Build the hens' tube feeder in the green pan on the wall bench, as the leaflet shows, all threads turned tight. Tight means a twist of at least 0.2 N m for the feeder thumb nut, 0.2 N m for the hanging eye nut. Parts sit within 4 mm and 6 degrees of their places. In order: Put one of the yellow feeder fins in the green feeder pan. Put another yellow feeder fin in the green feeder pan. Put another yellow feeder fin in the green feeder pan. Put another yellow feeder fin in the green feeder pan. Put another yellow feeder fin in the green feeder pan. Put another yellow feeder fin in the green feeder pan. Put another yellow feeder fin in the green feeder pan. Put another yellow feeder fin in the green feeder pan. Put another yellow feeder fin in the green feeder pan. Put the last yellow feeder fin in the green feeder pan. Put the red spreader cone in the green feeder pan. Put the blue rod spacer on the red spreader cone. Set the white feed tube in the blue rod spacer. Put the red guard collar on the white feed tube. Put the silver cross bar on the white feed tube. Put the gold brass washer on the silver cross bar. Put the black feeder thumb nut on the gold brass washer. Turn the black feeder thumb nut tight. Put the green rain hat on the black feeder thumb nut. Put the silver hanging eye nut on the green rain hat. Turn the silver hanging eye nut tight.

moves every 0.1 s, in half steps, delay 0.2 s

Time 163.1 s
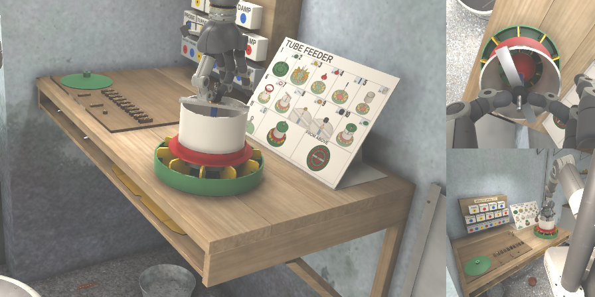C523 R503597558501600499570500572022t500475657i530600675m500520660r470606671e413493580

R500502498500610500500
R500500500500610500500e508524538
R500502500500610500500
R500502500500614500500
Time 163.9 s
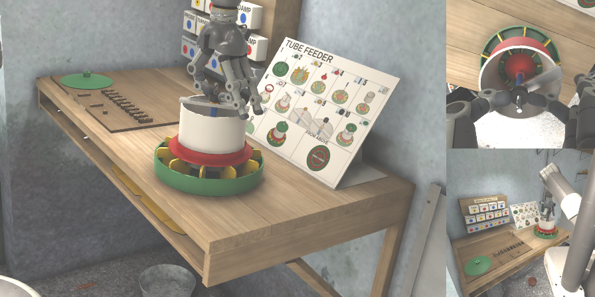C523 R503597557499600499559500419022t500475657i530600675m500520660r470606671e416504596

R500502500500614500500e511542534
R500502500500612500500
R500502500500614500500
R500502500502614500500e510550530
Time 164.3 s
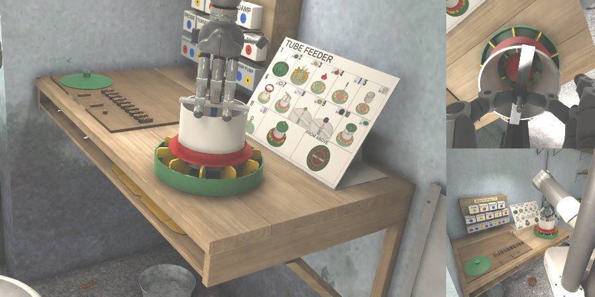C523 R503597557499600500475500403022t500475657i530600675m500520660r470606671e418513604

R500502500502614500500
R500502500500614500500
R500502500500614500500
R500502500500614500500e513562520
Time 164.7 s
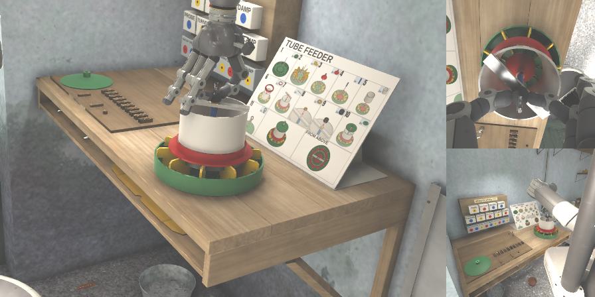C523 R503597558500600501409501459022t500475657i530600675m500520660r470606671e419524610

R500502500502616500500
R500502500502606500500t500505497m500491496r500501499
R500502500500582500500t500501500m500498500r500501500
R500502500500554502500t500499500m500501500
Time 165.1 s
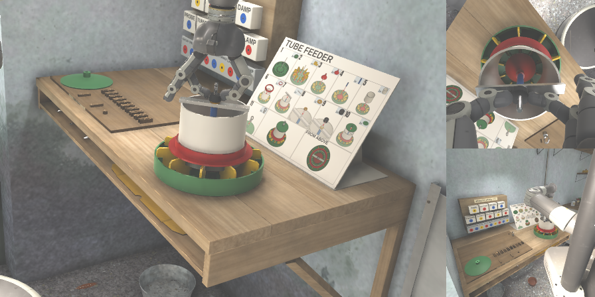C523 R503597558501600501411501545022t500475657i530600675m500520660r470606671e422536614

R500502500500526502500t500498500m500502500
Rt500497500m500504500r500501499
Rt500494501i500505497m500507500r500503498
Rt500491502i500514491m500510500r500511493
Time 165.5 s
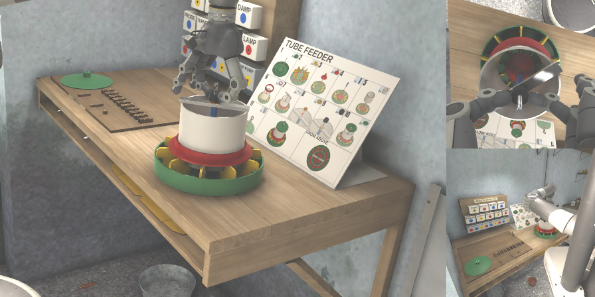C523 R503597558501600500431500573026t500473658i530600675m500522661r470606671e422540615

Rt500493500i500519487m500507500r500514490
Rt500498499i500518487m500503499r500513490
Ri500512490r500509492
R500500498i500507494r500505496
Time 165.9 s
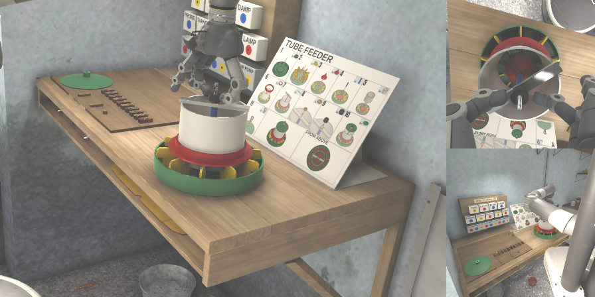C523 R503598558501600500431500572042t500466658i530614666m500531661r470617664e422540615

Ri500504496r500505496
Ri500503498
hold
hold
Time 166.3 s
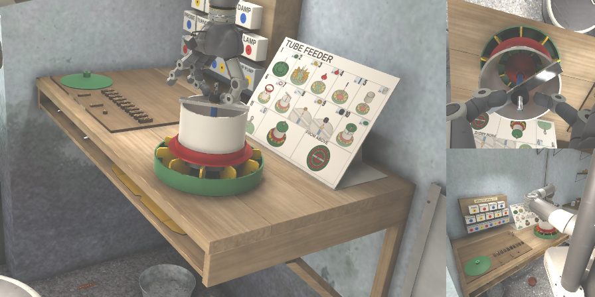C523 R503598558501600500431500572040t500467657i530623658m500531660r470622659e422540614

R498500498500480500500
R498500498500454500500
R498498500502424500500e495466493
R498498500500400500500
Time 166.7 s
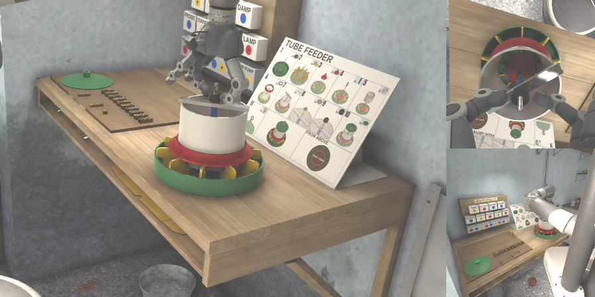C523 R503598558501600500423500564040t500467657i530625657m500531660r470625657e422537614

R500500498500388500500
R500498498500384500500
R501498496500386500500
R500500498498386500500e491452478
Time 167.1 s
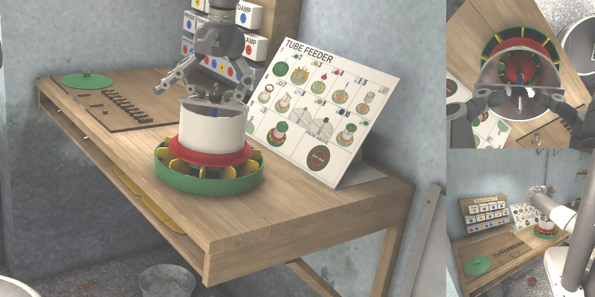C523 R503598557500600501400500490040t500467657i530625657m500531660r470625657e420525610

R500500500498386498500
R500498500500386498500
R500498498500386500500e493456469
R502498498500386500500
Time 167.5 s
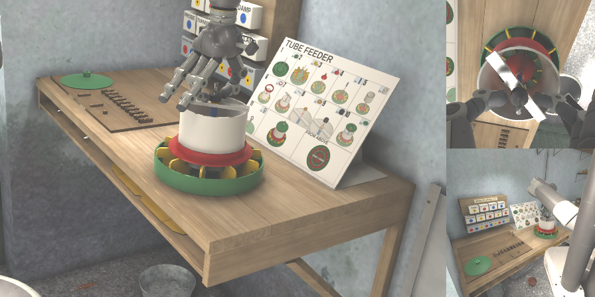C523 R503598557500600500445500416040t500467657i530625657m500531660r470625657e418513604

R504500501500386500500
R502498500500386498500e491464466
R500498500500386498500
R500498502500386500500
